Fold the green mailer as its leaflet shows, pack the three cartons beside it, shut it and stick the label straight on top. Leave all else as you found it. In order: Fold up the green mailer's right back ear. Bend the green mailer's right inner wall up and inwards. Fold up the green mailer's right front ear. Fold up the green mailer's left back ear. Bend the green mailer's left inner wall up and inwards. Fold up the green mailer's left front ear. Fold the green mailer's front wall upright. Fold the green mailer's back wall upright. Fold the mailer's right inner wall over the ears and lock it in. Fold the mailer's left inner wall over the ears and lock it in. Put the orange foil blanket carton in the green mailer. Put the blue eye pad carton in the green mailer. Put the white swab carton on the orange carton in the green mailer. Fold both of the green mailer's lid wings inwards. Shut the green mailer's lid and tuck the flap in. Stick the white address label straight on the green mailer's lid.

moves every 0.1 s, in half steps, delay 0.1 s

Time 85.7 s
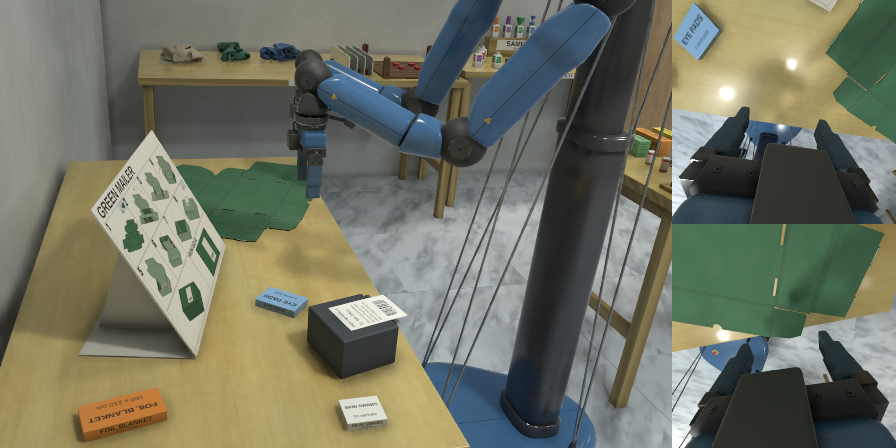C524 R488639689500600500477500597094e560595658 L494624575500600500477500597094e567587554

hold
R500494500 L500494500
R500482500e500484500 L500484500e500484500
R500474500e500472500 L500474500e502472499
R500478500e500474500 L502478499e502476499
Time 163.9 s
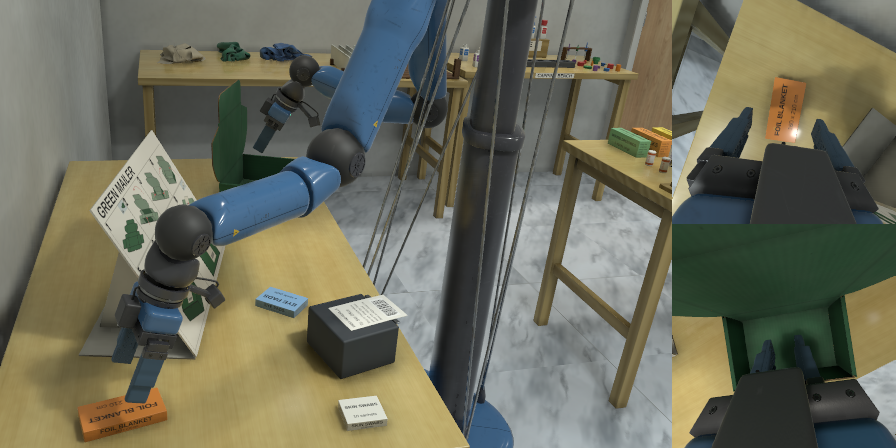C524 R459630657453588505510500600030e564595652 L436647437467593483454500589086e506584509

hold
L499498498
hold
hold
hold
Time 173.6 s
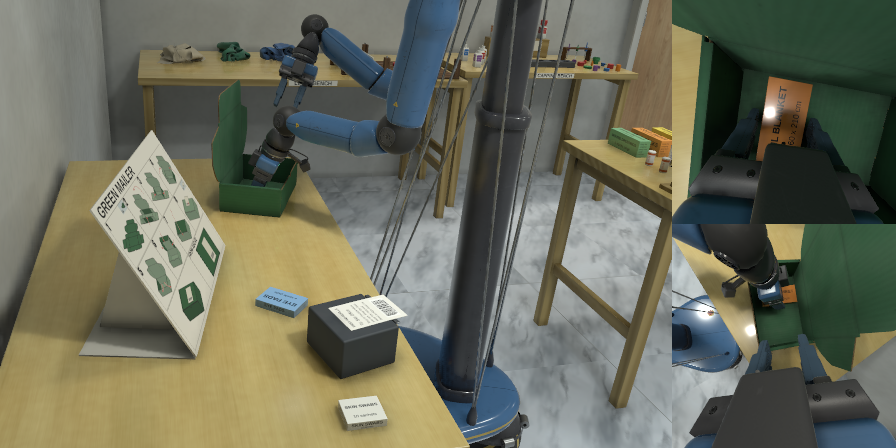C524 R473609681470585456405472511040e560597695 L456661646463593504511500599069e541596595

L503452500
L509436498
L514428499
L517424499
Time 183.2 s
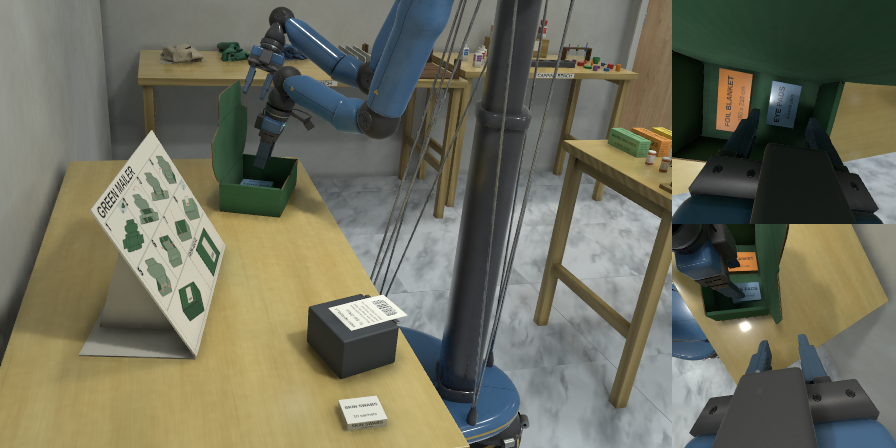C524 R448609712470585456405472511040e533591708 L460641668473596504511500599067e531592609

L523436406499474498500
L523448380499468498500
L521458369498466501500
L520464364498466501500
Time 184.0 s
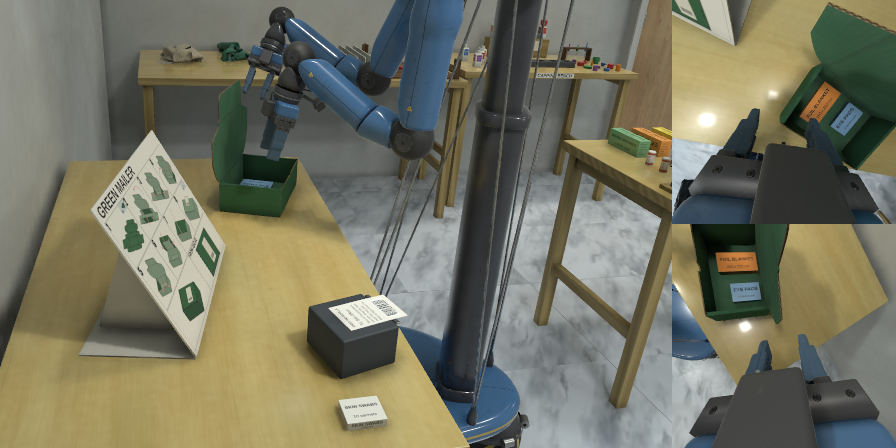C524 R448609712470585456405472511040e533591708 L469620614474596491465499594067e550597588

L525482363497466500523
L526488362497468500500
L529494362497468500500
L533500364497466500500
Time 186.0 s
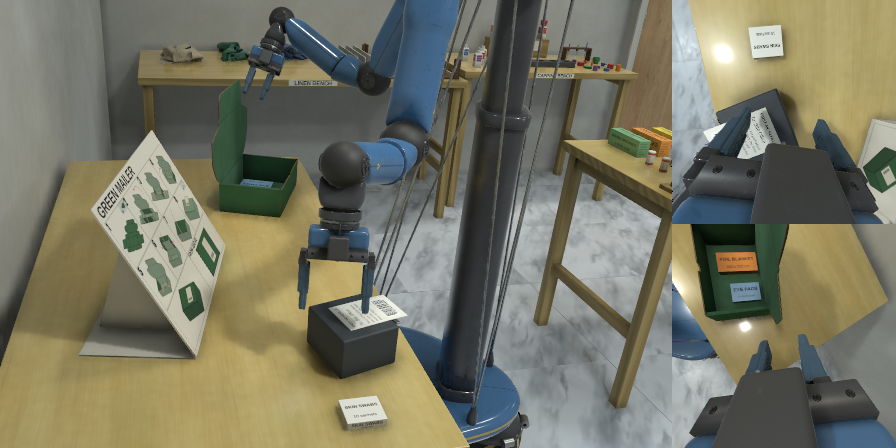C524 R448609712470585456405472511040e533591708 L510638473500596473400500499090e541593564

L547538381499468498500
L539532403497474500500
L530524429497482500500
L518512462498490501500
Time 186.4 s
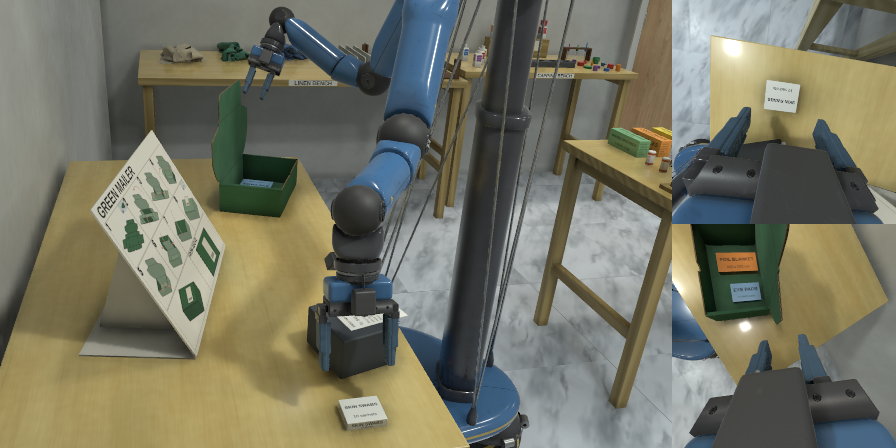C524 R448609712470585456405472511040e533591708 L519647448507596474403500476090e537582540

hold
L503498500499498498500
L500498500
L499500498500500500500
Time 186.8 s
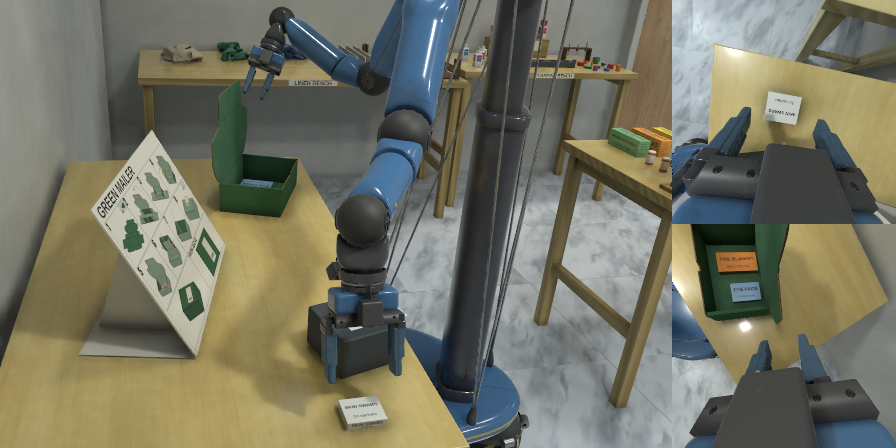C524 R448609712470585456405472511040e533591708 L520647447508596473403500474090e537581539

L500506497
L503526497
L503550497
L503560495
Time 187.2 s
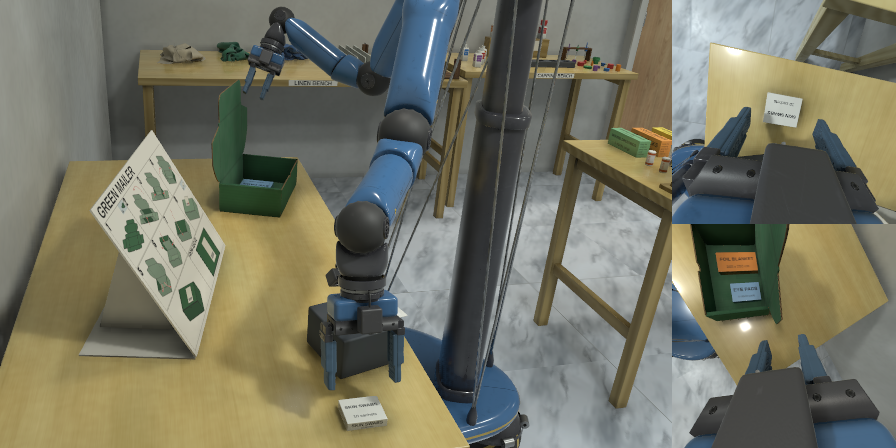C524 R448609712470585456405472511040e533591708 L520651446507596473403500474090e537581538

L504556492500500500484
L504538492
L502518496498502501463
L502506499
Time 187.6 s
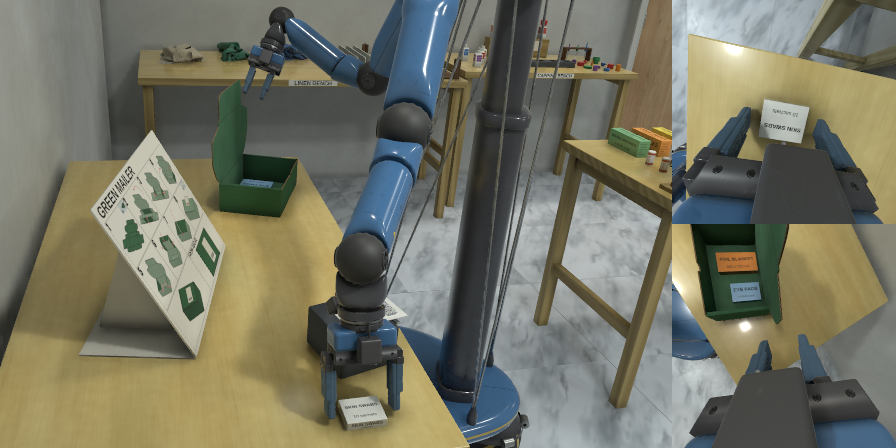C524 R448609712470585456405472511040e533591708 L521662444507596473403500475076e536576532

L501500502500500500500
hold
L498496501
L497480503
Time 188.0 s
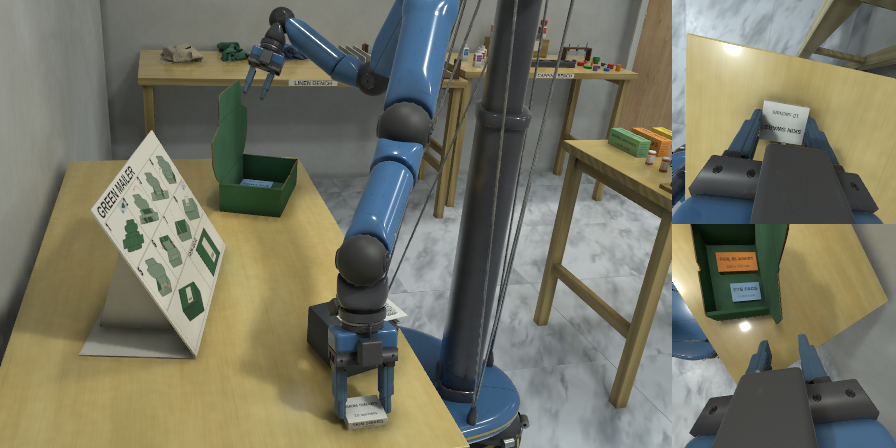C524 R448609712470585456405472511040e533591708 L521662445507596473403500475060e536576532

L496460508
L497442515500500500490
L493428524500502500500
L482424544500516500500
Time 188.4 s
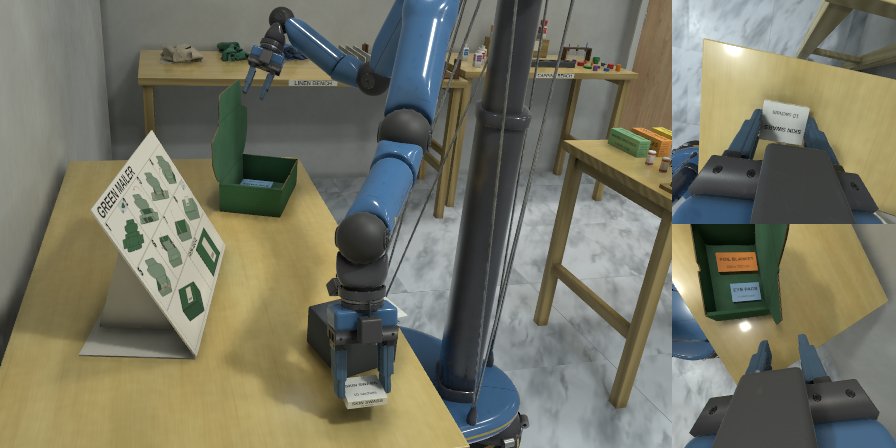C524 R448609712470585456405472511040e533591708 L520652447507596473403500475060e537581538

L469426567498530501500
L459430585498538501500
L450434600500542500500
L447440606500544500500
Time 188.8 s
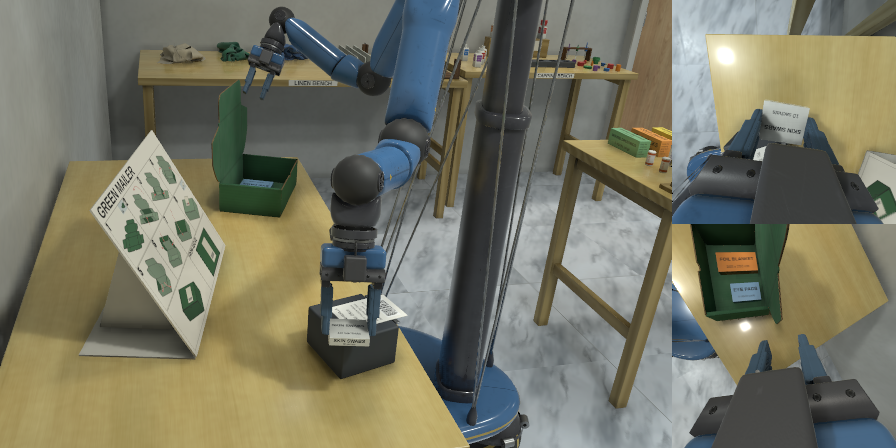C524 R448609712470585456405472511040e533591708 L511634466498596471400499502059e540591557

L447442608500544503500
L446450611500544503500
L445460615498544501500
L446470620498544501500
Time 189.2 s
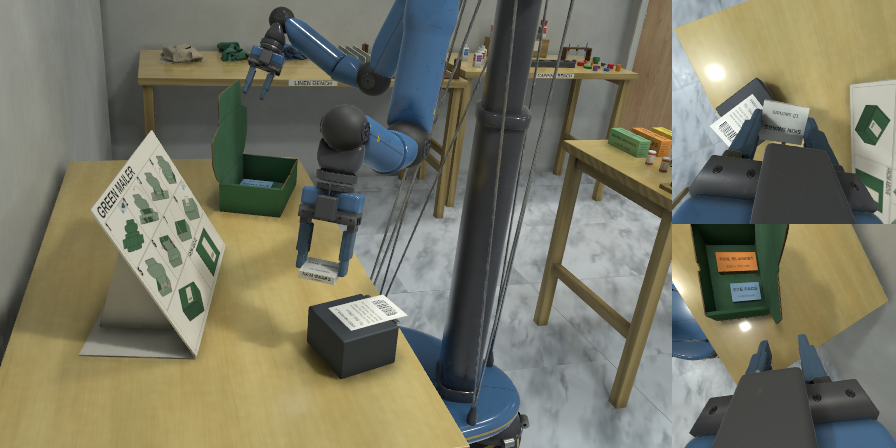C524 R448609712470585456405472511040e533591708 L501623487488595471405498532059e542594569

L448480623501544502500
L449490627501544502500
L449498627500544503500
L450506629500546503500
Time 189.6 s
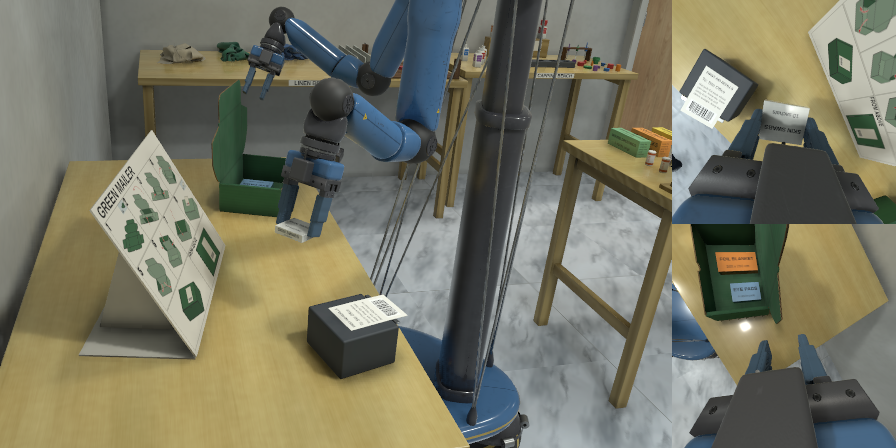C524 R448609712470585456405472511040e533591708 L490619515479595475421498561059e548597584

L453510629500546503500
L455516628500544503500
L456520629500544503500
L458524628500544503500
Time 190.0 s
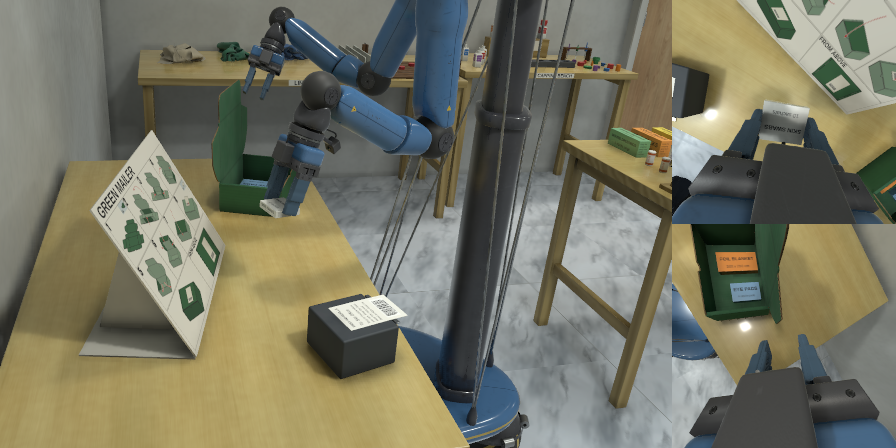C524 R448609712470585456405472511040e533591708 L480622544470594483446498584059e559596593

L458528628500544503500
L458530628500546503500
L459532630500546503500
L459534630501544502500
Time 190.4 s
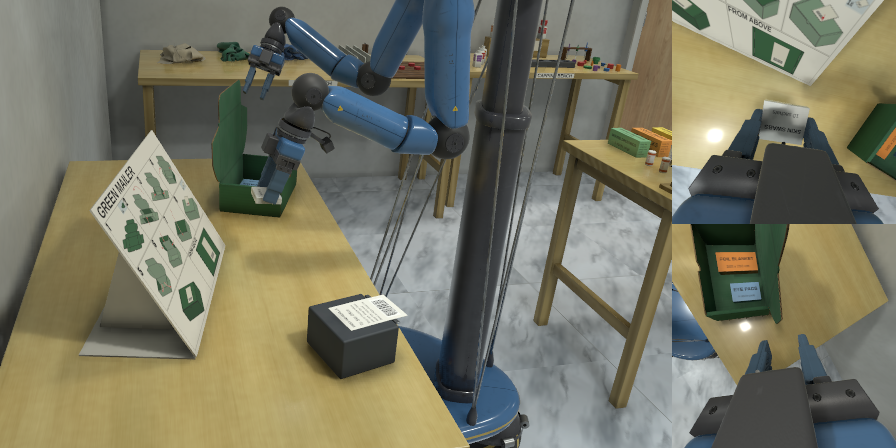C524 R448609712470585456405472511040e533591708 L471628572465593492477500597059e567595591

L460534628500544500500
L468530609500538503500
L476522582501528502500
L485514548501518502500
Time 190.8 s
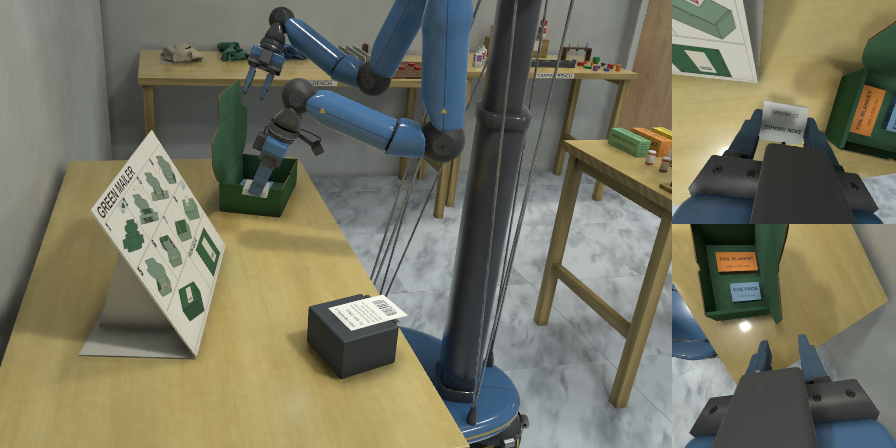C524 R448609712471585456405472511040e533591708 L463634597463593502506501600059e563596586

hold
hold
L503500500
L501500502
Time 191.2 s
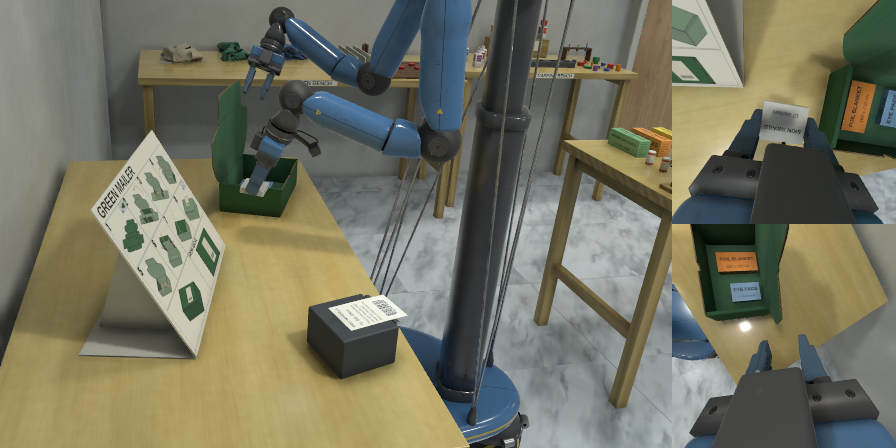C524 R448609712470585456405472511040e533591708 L462636601462593504511500599059e562596586

L498502525500500497500
L497502559499500496500
L496502586499500493500
L494500606499500493500
